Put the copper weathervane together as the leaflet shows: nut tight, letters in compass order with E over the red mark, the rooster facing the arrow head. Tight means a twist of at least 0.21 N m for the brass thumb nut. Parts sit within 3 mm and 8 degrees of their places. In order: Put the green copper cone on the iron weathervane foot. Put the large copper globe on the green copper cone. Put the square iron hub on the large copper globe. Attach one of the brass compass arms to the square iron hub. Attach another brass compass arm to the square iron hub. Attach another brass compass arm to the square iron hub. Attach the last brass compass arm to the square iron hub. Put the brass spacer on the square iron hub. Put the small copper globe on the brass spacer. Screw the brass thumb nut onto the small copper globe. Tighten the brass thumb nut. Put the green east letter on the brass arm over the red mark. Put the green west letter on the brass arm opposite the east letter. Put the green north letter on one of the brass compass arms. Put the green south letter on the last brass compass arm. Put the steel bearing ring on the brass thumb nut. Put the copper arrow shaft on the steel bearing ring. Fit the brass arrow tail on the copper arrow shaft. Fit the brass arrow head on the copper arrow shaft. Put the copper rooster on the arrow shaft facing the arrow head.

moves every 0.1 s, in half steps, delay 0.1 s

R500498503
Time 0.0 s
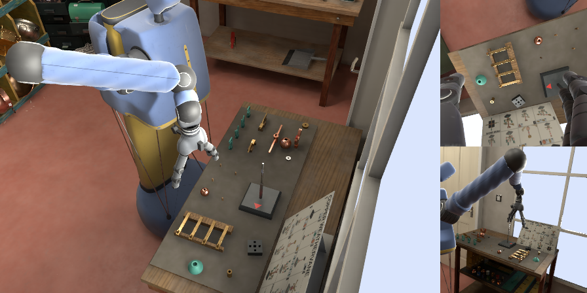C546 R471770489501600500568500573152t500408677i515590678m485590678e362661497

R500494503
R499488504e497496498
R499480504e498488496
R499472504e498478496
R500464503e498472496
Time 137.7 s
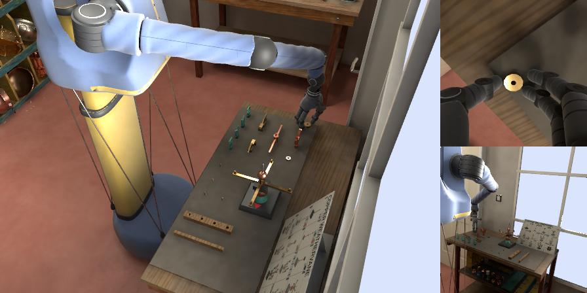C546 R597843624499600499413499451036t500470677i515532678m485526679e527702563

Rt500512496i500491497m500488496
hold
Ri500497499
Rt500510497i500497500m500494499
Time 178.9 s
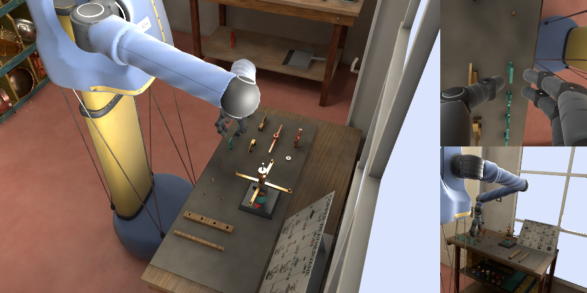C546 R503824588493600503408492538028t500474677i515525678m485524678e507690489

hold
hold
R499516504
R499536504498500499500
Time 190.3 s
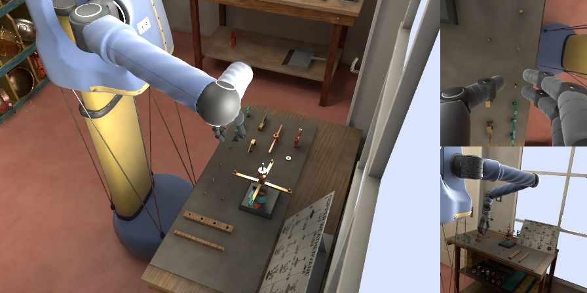C546 R502812570494600505408493539028t500474676i515524678m485525678e495679471

R526532599498498499500e563540588
R525534596e556542591
R527530590498500499500e548536585
R525528583498500499500e541530578
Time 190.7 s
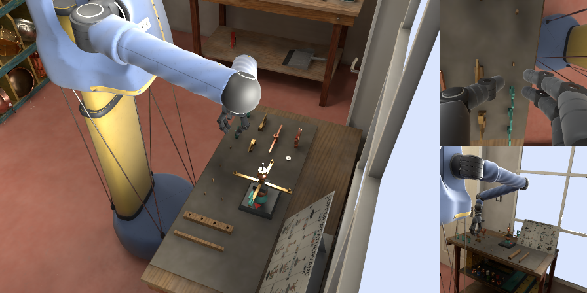C546 R506820591494600503408493539028t500474676i515524678m485525678e509688492

R520522565
R512516545
R506506523
hold
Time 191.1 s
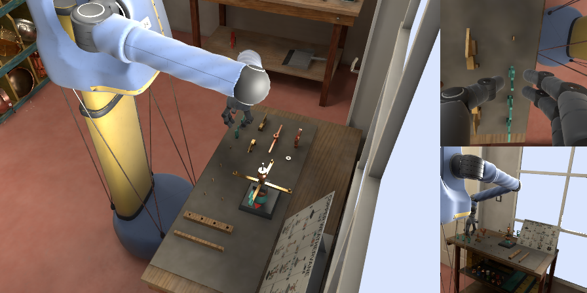C546 R511825606494600502408493539028t500474676i515524678m485525678e516693507

hold
hold
R499514504
R500530507
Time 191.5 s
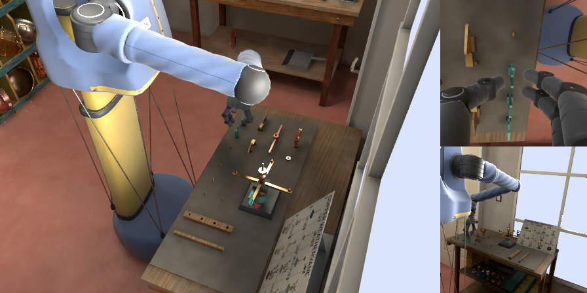C546 R511825606494600503408493539028t500474676i515524678m485525678e516693507

R500536507
R499532504
R499528502
R499524502
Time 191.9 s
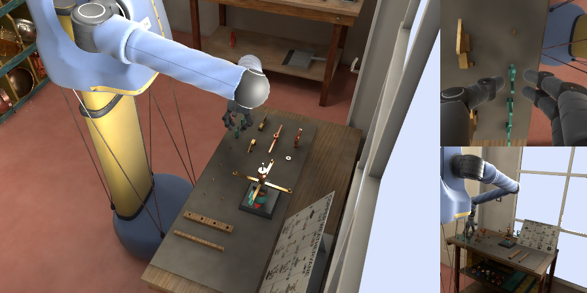C546 R511833607494600503408493539028t500474676i515524678m485525678e516699509

R496514502
hold
R499498502
Rt500503500i500496500m500496500
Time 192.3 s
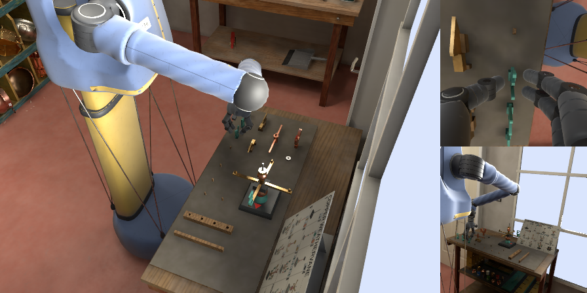C546 R511836607494600503408493539028t500474676i515524678m485525678e516702509

Rt500504500i500495500m500495500
Rm500495500
Rt500504500i500495500m500495500
Rt500504500i500495500m500495500
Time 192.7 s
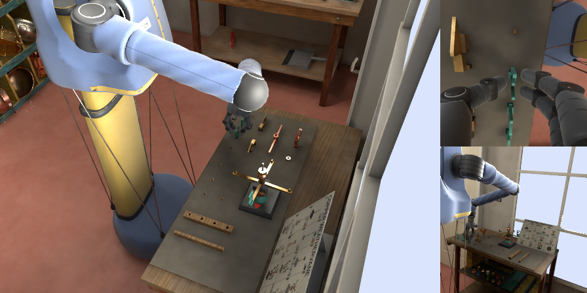C546 R511836607494600503408493539020t500478676i515520678m485520678e516702509

Rt500504500i500495500m500495500
Rt500504500i500495500m500495500
Rt500504500i500495500m500495500
Rt500504501i500495500m500495500
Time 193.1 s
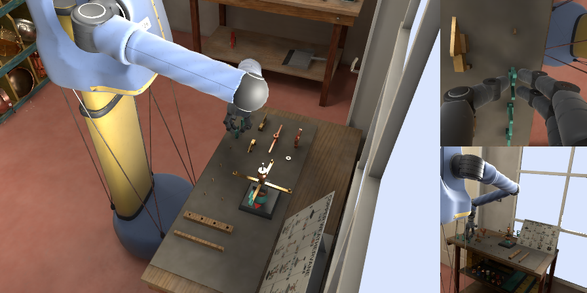C546 R511836607494600503408493539009t500483676i515514678m485515678e516702509

Rt500504501i500495500m500495500
Rt500504500i500495500m500495500
Rt500501499i500499499m500499499
Rt500509496i500493497m500493497
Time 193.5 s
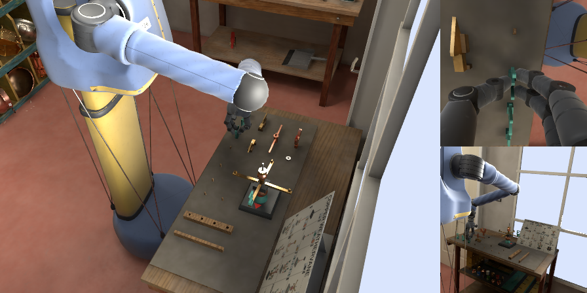C546 R511836607494600503408493539002t500486677i515510679m485510679e516702509

Rt500518491i500487493m500487493
Rt500524488i500482492m500482492
Ri500483492m500483492
Ri500483492m500483492
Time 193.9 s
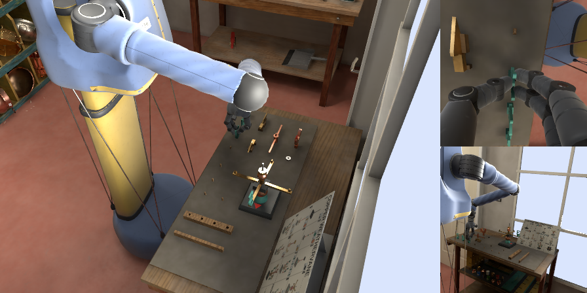C546 R511836607494600503408493539000t500488676i515509677m485509677e516702509

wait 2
R500478503
R500456500
R506440487e499450477
R515436472
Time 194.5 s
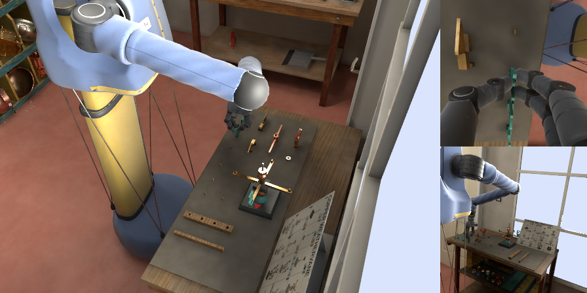C546 R511832607494600503408494539000t500488676i515509677m485509677e516699508

R530438447
R539448427499502502500
R544452416
R544452416499502502500
